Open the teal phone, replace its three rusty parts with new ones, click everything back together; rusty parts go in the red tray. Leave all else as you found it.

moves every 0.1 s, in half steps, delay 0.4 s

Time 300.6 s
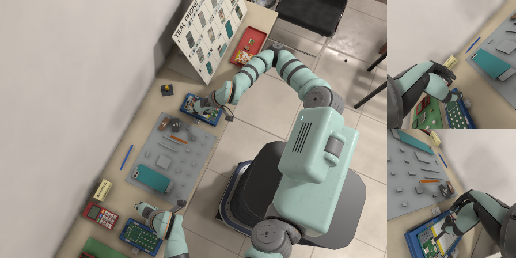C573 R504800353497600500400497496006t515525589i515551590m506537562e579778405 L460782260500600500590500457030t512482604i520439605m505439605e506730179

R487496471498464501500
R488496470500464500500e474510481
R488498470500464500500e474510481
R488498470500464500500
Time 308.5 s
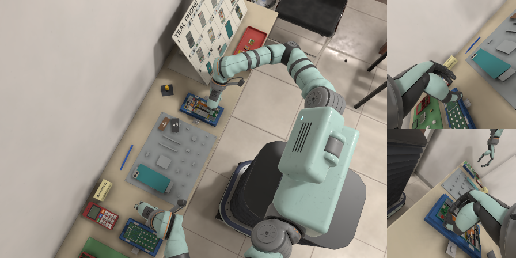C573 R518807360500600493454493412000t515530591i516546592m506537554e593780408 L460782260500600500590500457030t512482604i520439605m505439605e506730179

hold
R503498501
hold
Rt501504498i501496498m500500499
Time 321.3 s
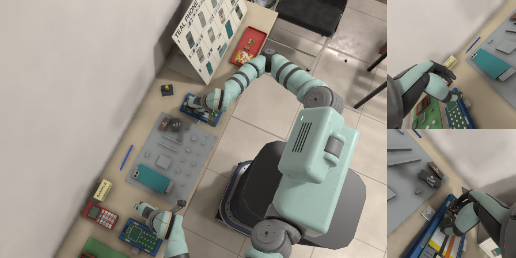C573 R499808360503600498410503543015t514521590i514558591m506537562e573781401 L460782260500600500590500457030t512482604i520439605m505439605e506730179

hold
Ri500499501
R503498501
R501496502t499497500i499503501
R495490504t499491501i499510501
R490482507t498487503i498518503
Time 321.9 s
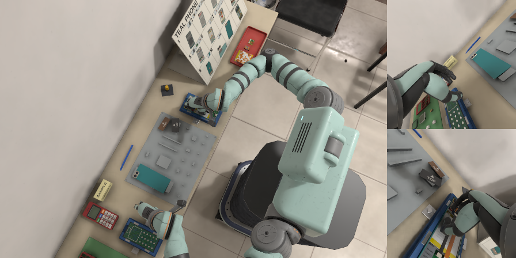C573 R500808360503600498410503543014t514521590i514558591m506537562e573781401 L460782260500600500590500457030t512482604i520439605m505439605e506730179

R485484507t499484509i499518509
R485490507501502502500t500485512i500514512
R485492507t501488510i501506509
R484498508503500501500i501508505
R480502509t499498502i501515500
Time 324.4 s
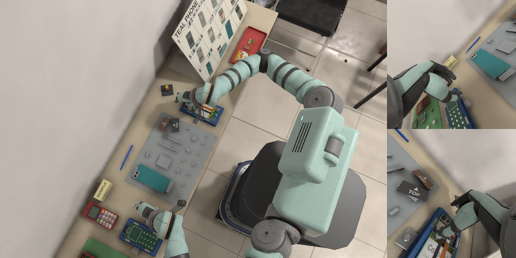C573 R489804365501600500410500544049t513496605i513579607m506537562e568778399 L460782260500600500590500457030t512482604i520439605m505439605e506730179

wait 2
R498498501
hold
R500500500
R503502501
R505500502
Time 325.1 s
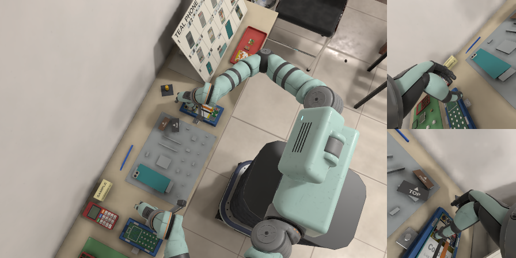C573 R489804365501600500410500544049t513496605i513579607m506537562e568778399 L460782260500600500590500457030t512482604i520439605m505439605e506730179

R507498501
R507498501
R506498499
R506498499
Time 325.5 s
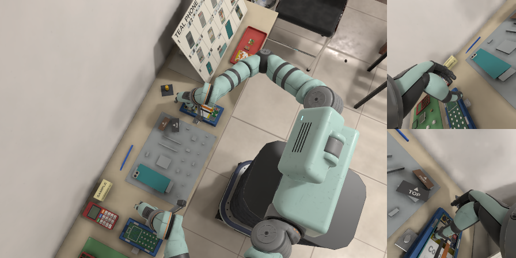C573 R488805365501600500410500544049t513496605i513579607m506537562e567778399 L460782260500600500590500457030t512482604i520439605m505439605e506730179

R506496499
hold
hold
hold
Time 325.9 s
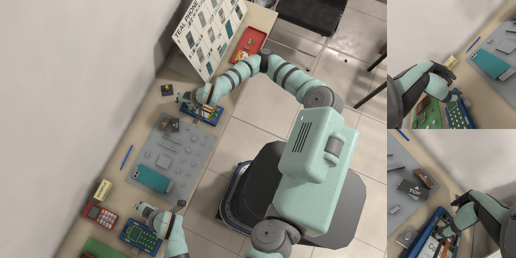C573 R489805365501600500410500544049t513496605i513579607m506537562e568778399 L460782260500600500590500457030t512482604i520439605m505439605e506730179

hold
hold
hold
hold
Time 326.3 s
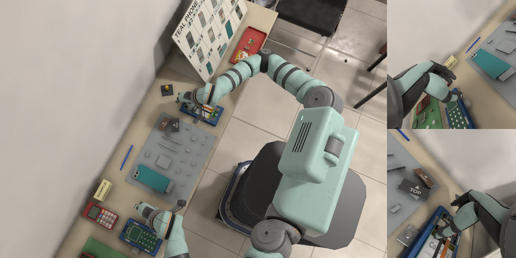C573 R490805365501600500410500544049t513496605i513579607m506537562e568778400 L460782260500600500590500457030t512482604i520439605m505439605e506730179

hold
R502496499
R500494500
R496494502
R495496503
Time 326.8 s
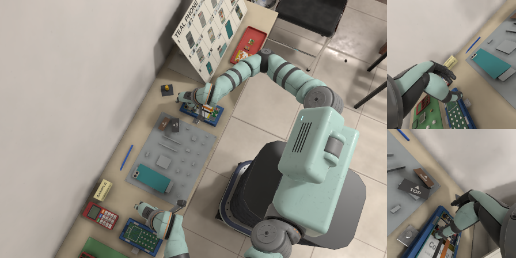C573 R490805365501600500410500544049t513496605i513579607m506537562e568778400 L460782260500600500590500457030t512482604i520439605m505439605e506730179

R497500503
R501504502
hold
hold
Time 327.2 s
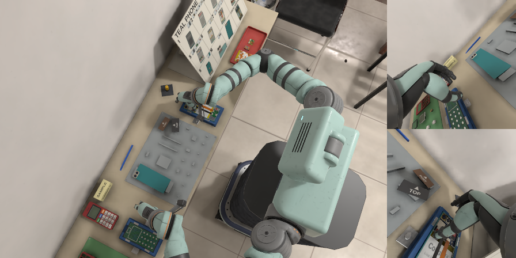C573 R489804365501600500410500544049t513496605i513579607m506537562e568778399 L460782260500600500590500457030t512482604i520439605m505439605e506730179

R504498500
R505498497
R507498497
hold
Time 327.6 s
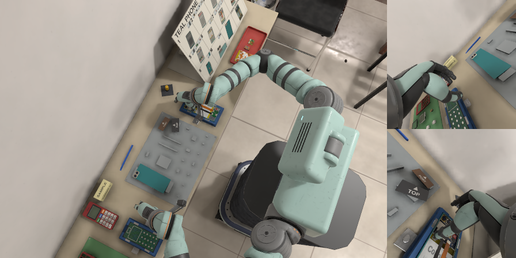C573 R488805365501600500410500544049t513496605i513579607m506537562e568778399 L460782260500600500590500457030t512482604i520439605m505439605e506730179

hold
R504498500
hold
Rt501499499
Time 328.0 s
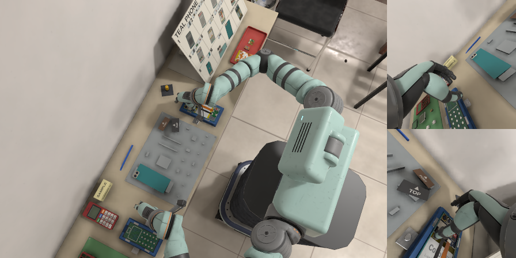C573 R489805365501600500410500544049t512497605i513579607m506537562e568778399 L460782260500600500590500457030t512482604i520439605m505439605e506730179

hold
R503494501
R503488501t500499500
R507484506
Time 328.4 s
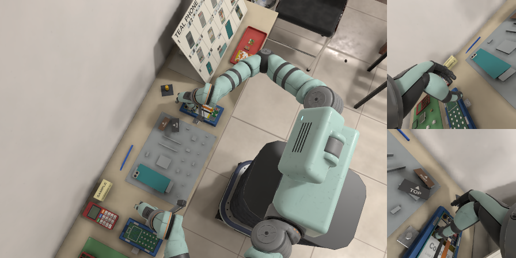C573 R489805364501600500410500544049t512496605i513579607m506537562e568778399 L460782260500600500590500457030t512482604i520439605m505439605e506730179

R513486514t500500501
R515490517e515504509
R515494517t500501500
R509498511
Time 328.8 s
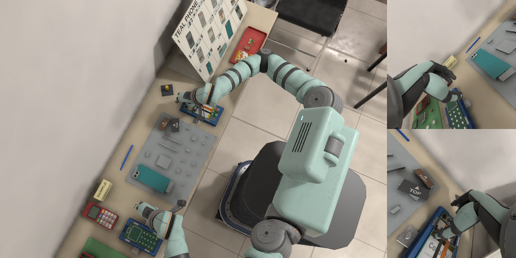C573 R489804365501600500410500544050t513495604i513579607m506537562e568778399 L460782260500600500590500457030t512482604i520439605m505439605e506730179

R504498505
hold
hold
R505498496t500502499
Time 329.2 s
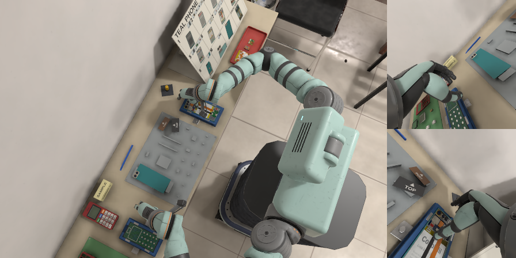C573 R492803368500600500410500544050t513495605i513579607m506537562e571778401 L460782260500600500590500457030t512482604i520439605m505439605e506730179

R509500491501500502500t500506495i500499494
R511500491t500512488i500495489
R510500489499500503500t500512487i500493488
R510500489499500503500t500510491i500492489
R509502491501500502500t500509496i501490494
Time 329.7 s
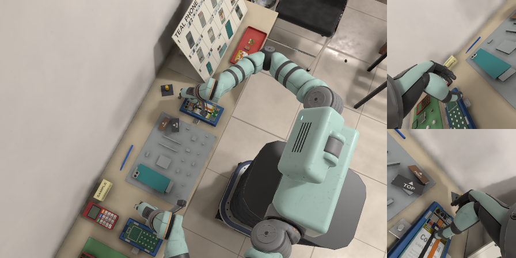C573 R492803368501600500410500544049t513496604i513579607m506537562e571778402 L460782260500600500590500457030t512482604i520439605m505439605e506730179

R509502491501500502500t501511499i501490497
R510502489501500502500t501512499i501491499
R510502489501500502500i501489500
R508502490502500504500i501490500
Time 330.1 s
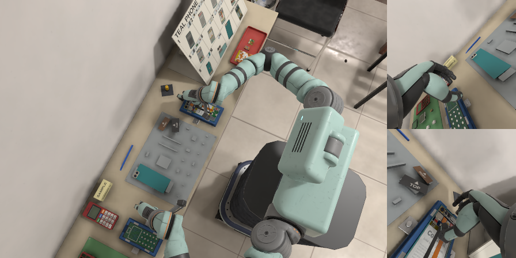C573 R494803366499600501410499544031t513510592i513570595m506537562e572779401 L460782260500600500590500457030t512482604i520439605m505439605e506730179

R509500491i501495500
R508500494t500503500
R506502495t500501499i501493497m500500499
R505504496t500497500i500498500m499500500
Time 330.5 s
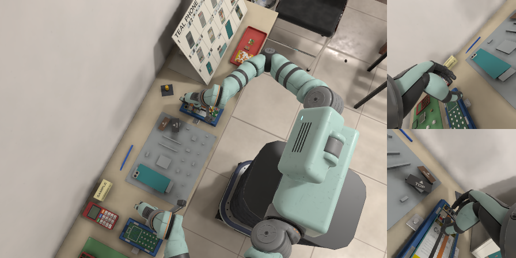C573 R496804363497600501410497544012t514523591i514558592m506537562e572780401 L460782260500600500590500457030t512482604i520439605m505439605e506730179

R503506497t500502500
R504506498t501509496i501493496m500500499
Rt501501500i500501500m500500501
Rt500502499i500498499m501500500
